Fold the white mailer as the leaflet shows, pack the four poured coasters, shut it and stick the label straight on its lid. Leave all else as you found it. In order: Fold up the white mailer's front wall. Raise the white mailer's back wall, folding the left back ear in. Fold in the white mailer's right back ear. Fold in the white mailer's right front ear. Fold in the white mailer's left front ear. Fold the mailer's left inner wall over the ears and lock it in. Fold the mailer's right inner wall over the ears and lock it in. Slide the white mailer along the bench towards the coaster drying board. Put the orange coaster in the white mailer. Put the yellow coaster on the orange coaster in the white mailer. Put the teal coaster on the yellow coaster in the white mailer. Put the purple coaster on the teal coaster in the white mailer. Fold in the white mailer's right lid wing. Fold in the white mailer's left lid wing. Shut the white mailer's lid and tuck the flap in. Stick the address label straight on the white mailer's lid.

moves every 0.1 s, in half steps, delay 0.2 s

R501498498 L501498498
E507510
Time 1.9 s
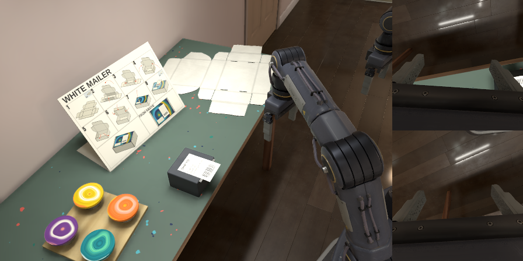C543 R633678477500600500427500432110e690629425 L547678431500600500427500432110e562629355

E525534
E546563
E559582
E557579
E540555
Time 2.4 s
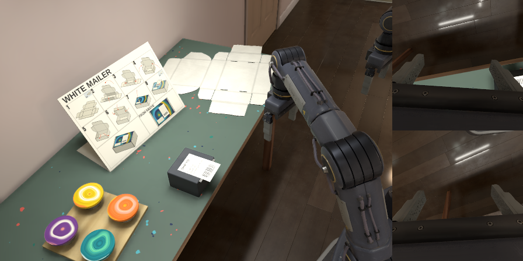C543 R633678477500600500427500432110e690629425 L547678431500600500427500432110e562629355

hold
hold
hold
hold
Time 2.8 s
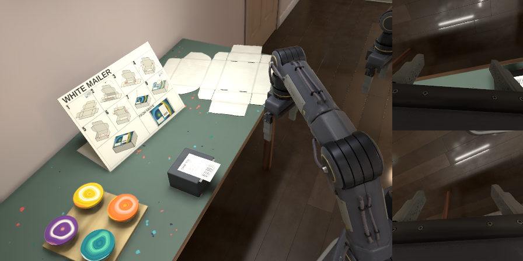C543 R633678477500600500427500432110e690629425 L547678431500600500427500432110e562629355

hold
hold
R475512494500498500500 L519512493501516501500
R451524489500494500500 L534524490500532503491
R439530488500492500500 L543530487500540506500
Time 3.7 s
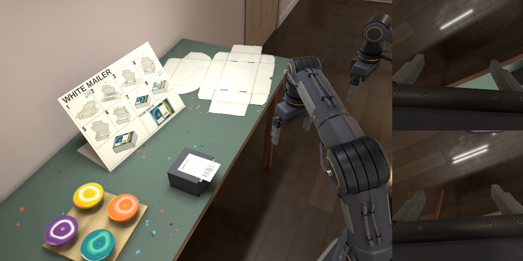C543 R620685475501600500431500428110e685628430 L556685428496600500410497456102e564628351

R439530488500492500500 L544528488500540503500
R439530488501494501500 L543528487498540504500
R441530487501494501500 L543530487500540506491
R441528490500494500500 L544530488501540504500
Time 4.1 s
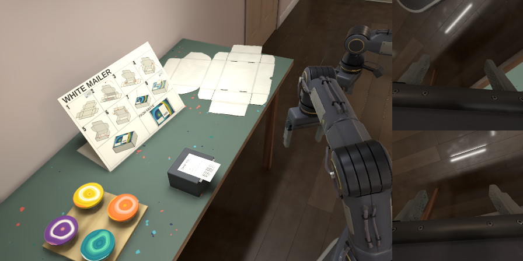C543 R607691473501600500435500424100e677628437 L565691427494600501401495485092e565627348

R441528490500492500500 L544530488500540503500
R439530488499492501500 L543530490500540503500
R439530488500492503500 L543528490500540503487
R441530490501494501500 L543528490500540503500
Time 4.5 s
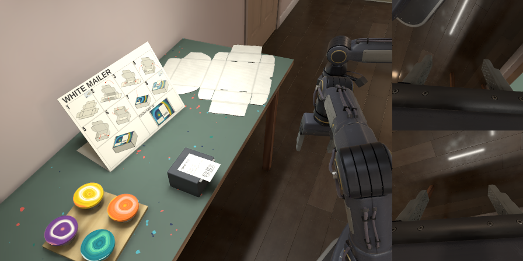C543 R594698471501600500439500421100e668629443 L574698424492600503401491514083e566627346

R442528489500494500500 L544528488498540504500
R442528489500492500500 L544528488498540504500
R445528489 L540526490500536503500
R466518493501496501500 L524516494501522501500
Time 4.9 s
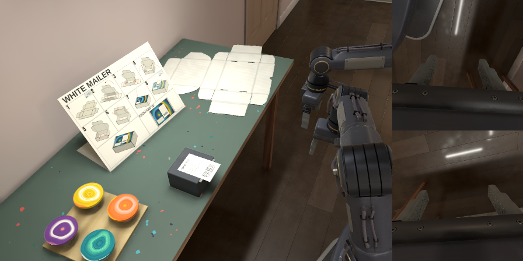C543 R581704469501600500443500418100e657632448 L583704422490599505410489543070e566626347

L510506496
hold
R501498499
hold
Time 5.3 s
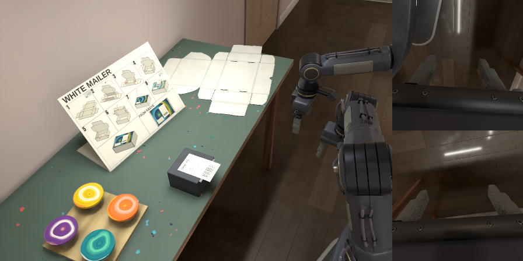C543 R575708468500600500445500417100e650634450 L587707421490599507417488555070e567626347

hold
hold
R503496497 L501498499
hold
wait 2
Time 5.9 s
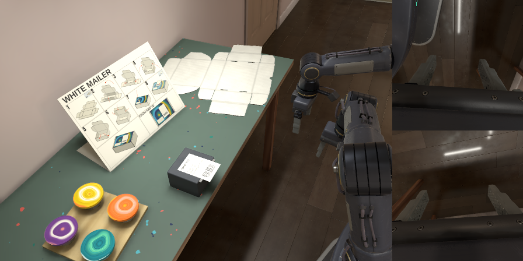C543 R575707468500600500445500417100e650634450 L587707421490599507417488554070e567626347

R500494500 L500494497
R501482499e499484501 L500482497e500484500
R500466497e499466501 L501464499e501466501
R501452499e499456501 L503450500e500456500
R501448499e500458500 L501448499e500458500
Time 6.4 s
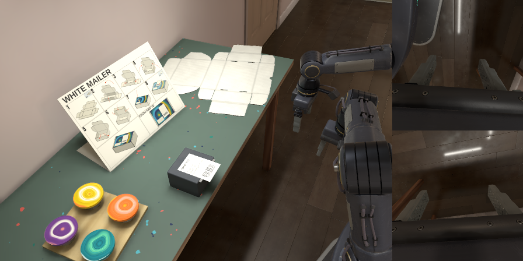C543 R575705468500600500445500416100e650633450 L587704421490599507417488554070e567625347

R500452500e500460500 L499454499e500458500
R499456499e499458501 L501458499e500458500
R501458499e499458501 L501458499e500458503
R501464499e499458501 L501464499e500458503
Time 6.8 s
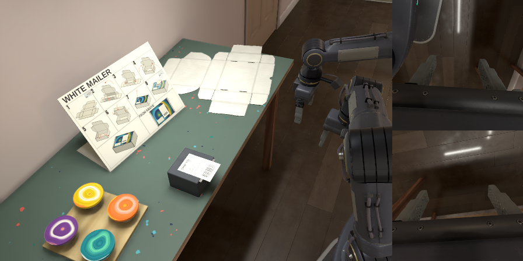C543 R575695468500600500445500416100e650623450 L587694421490599507417488554070e567616347

R501480499e497470503 L500480497e500468506
hold
hold
hold
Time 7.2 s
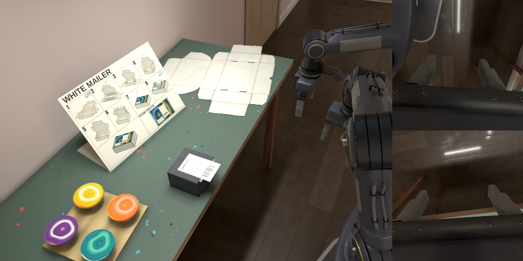C543 R575689468500600500445500417100e650615450 L587688421490599507417488554070e567608347

L501498499
hold
B502498501
B506494503
B512488506
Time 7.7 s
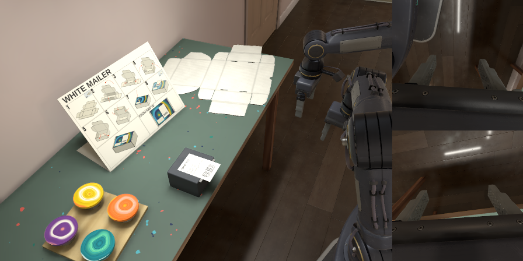C543 R575689468500600500445500417100e650615450 L587688421490599507417488554070e567608347

B518482508
B524477510
B529472513
B534468516
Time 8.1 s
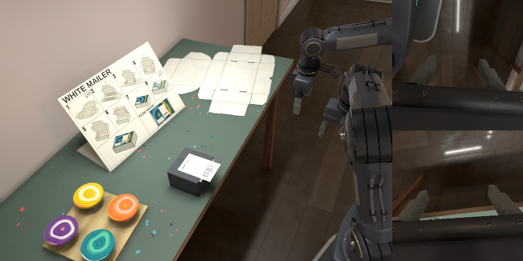C543 R574689473500600500446500416100e649615457 L587688427490599507416488553070e567608353

B538464517
B541460519
B545456521
B548454522
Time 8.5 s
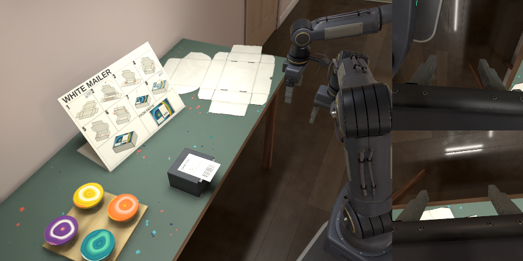C543 R569689490500600500450500413100e645615477 L584688444490599506414488549070e568608369

B551452523
B552451523
B552451523
B554449524
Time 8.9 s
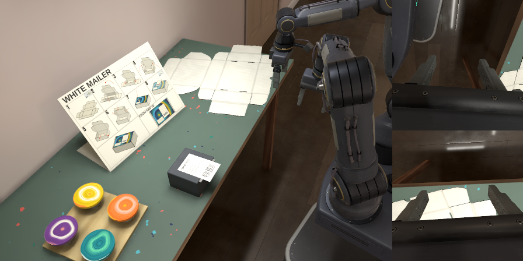C543 R561689513500600500456500410100e638615505 L579688469489599506411488544070e568608393

B552451524
B550452523
B548454522
B547456521
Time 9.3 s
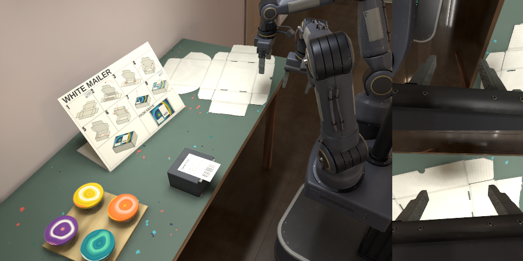C543 R551689539500600500462500407100e627615536 L572688495489599505408488537070e566608418

B543459520
B538463517
B534467515
B530472513
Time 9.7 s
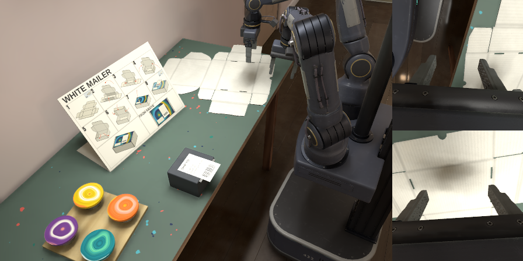C543 R540689560500600500468500405100e617615562 L564688518489599504406488532070e563608441

B524478511
B519482509
B512488506
B507493503
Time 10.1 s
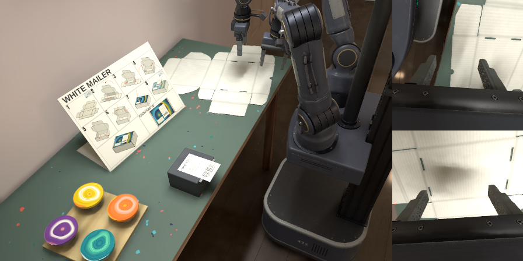C543 R532689574500600500472500404100e609615579 L558688533488599503405488528070e560608456

L501498497
hold
hold
hold
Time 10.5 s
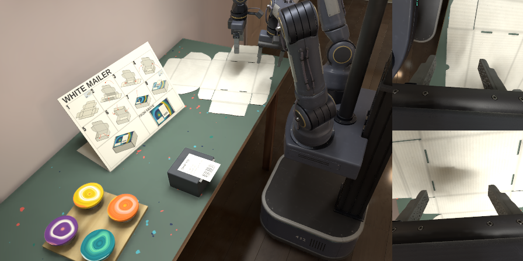C543 R530689577500600500473500404100e607615583 L556688537488599503404488527070e559608460

hold
R498534501 L498534501
R493570503 L494570505
R492590506 L492590506
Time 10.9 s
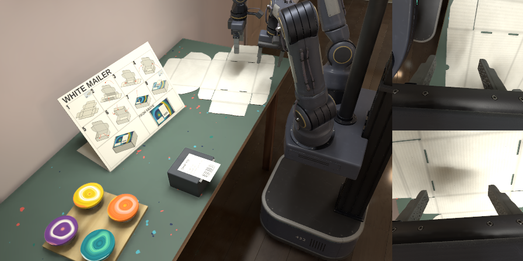C543 R530689577500600500473500404100e607615583 L556688537488599503404488527070e559608460

R494588505 L494586505
R497586504 L496586502
R500580500 L500580500
R502560499 L501560497
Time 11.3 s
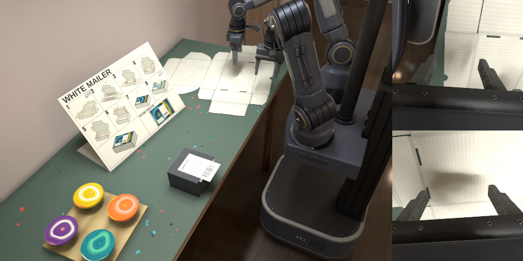C543 R528706578500600500473500404100e601618585 L554705538488599503404488527070e555609468

R502540499 L502536499
R502524499 L502522499
R500516500 L502514499
L500506500
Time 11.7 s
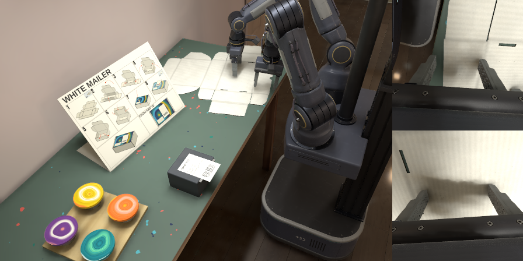C543 R528719579500600500473500404100e596621586 L554718538488599503404488527070e553611476

R502514499
hold
hold
R502520499 L489504501
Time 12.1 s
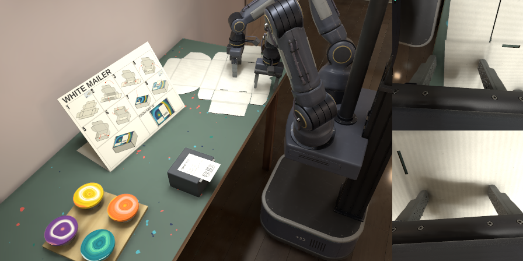C543 R528720579499600500473500404100e595622587 L554719538489599503404489527070e552611477

R502524499 L481502502
L478502504
L480502505
L480502505
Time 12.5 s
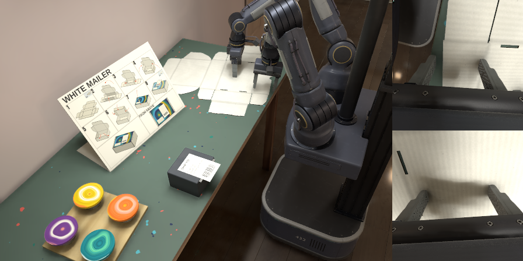C543 R528720579499600500473500404100e595622587 L553719538490599503404489527071e551611477

L482502504
hold
hold
hold
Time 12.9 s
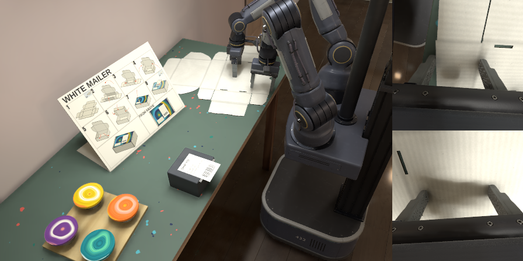C543 R528720579499600500473500404100e595622587 L550719539490599503404490527072e550612477

L492498502
L490494503
L493484503
L494474505
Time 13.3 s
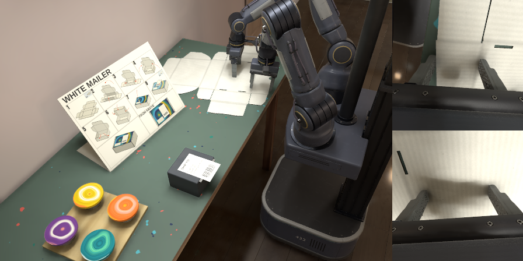C543 R527720579499600500472500404100e595622587 L550719539490599503404489527071e550612477

L492464506
L486458507
L478456509
L482462504
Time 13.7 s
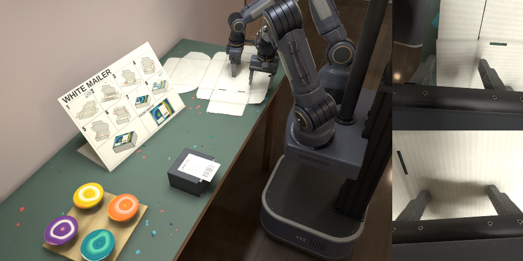C543 R527720579499600500472500404100e595622587 L548714539489599503404488527070e551611474

L510484497
L538514491
L538546491
L520564495
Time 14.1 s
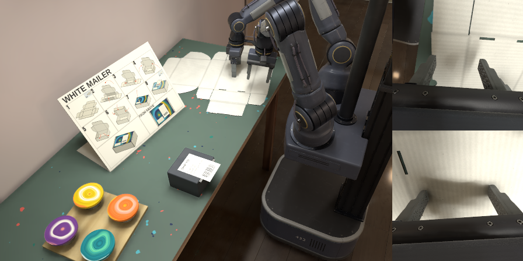C543 R527720579499600500472500404100e595622587 L548709540488599503404488527070e552610471

L502548499
L490518503
L486486502
L486468502
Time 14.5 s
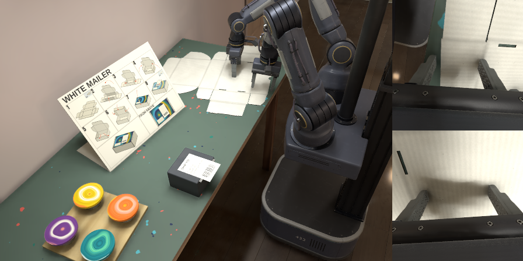C543 R527720579499600500472500404100e595622587 L551719539488599503404488527070e551611477

L484454503506500504500
L477448507513500505500
L467448509517500507500
L459454511517498507500
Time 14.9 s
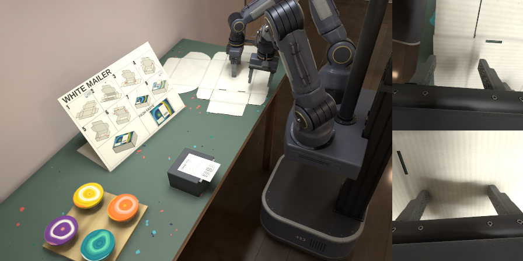C543 R527720579499600500472500404100e595622587 L547712540487599506405486526070e552611473

L451474513514498506500
L444492514511500504500
L444502514506500504500
L449504514503500505500
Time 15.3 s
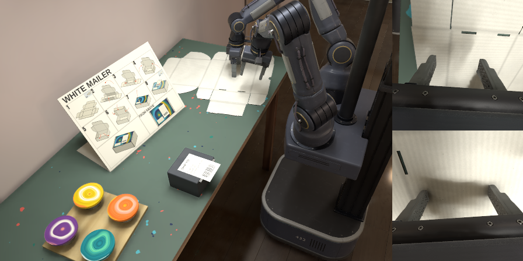C543 R527720579499600500472500404100e595622587 L538705542482597517405479523070e553609464

L453510514503500505500
L459520511502498504500
L467526509
L473528509501500502500
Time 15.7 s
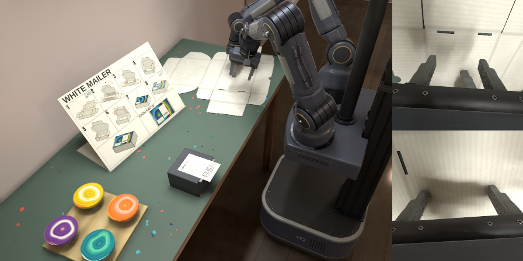C543 R527720579499600500472500404100e595622587 L527706545480596520406475523070e550611466

L480526505
L487524502
L494518501
L496516500
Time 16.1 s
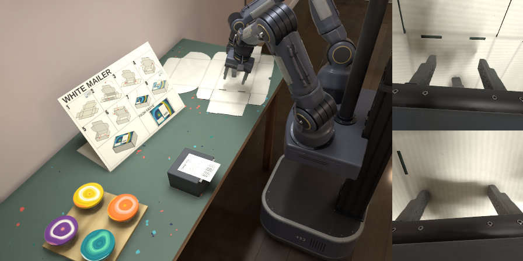C543 R527720579499600500472500404100e595622587 L521712547479596520406475523070e546613471

L498510501
L500506500
L500504500
hold
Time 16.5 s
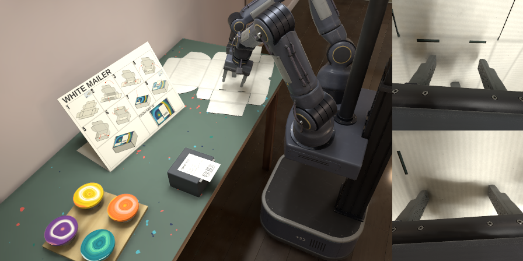C543 R527720579499600500472500404100e595622587 L520715547479596520406474522070e545614473

hold
hold
L533480491495500498500
L566466484491500495500
L579466480488500494500
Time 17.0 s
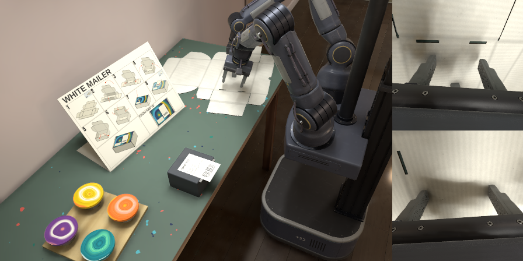C543 R527720579499600500472500404100e595622587 L520716547479596520406474523070e545614473

L583478478488502493500
L583500478488502493500
L583520478488500493500
L576536479488500493500
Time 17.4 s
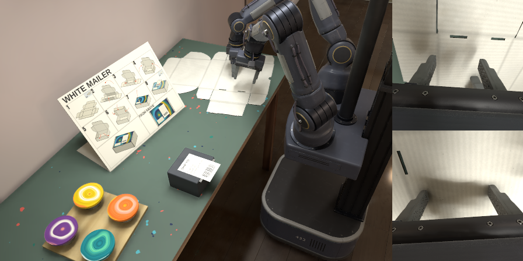C543 R527720579499600500472500404100e595622587 L535710543483598513405480525070e550611469

L566542481488500494500
L536536492493500495500
L503526501
L486514502
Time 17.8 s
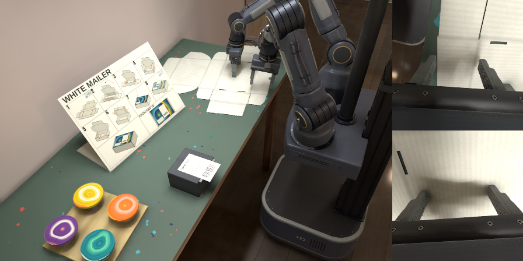C543 R527720579499600500472500404100e595622587 L551716538487599504404486526070e553610474

L486504502
L487502504
L485502505
hold
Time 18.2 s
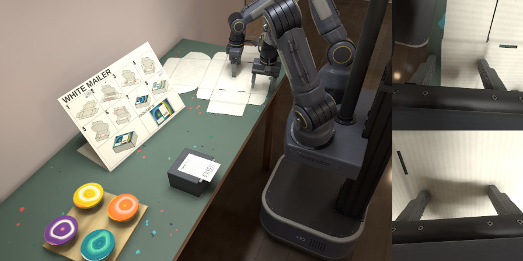C543 R527720579499600500472500404100e595622587 L551719539489599503404489527071e551612477

hold
hold
L494498501
L490494503
L490486503
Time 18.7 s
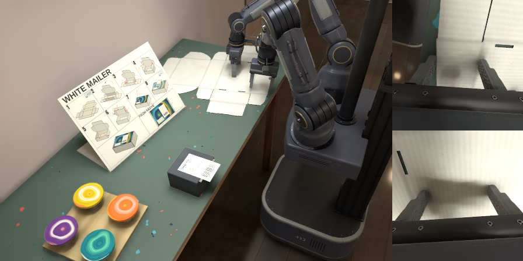C543 R527720579499600500472500404100e595622587 L550719539490599503404489527071e550612477

L491476504
L489468505502500504500
L486462507
L479458508
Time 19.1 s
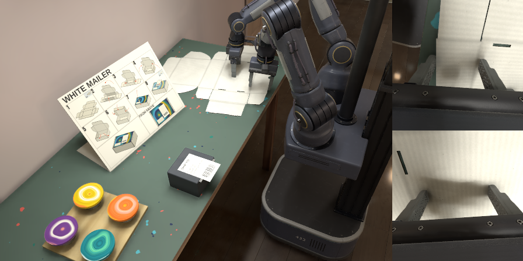C543 R527720579499600500472500404100e595622586 L549717539490599502404489527071e550612476

L484462503
L512484497
L539512490
L539544490
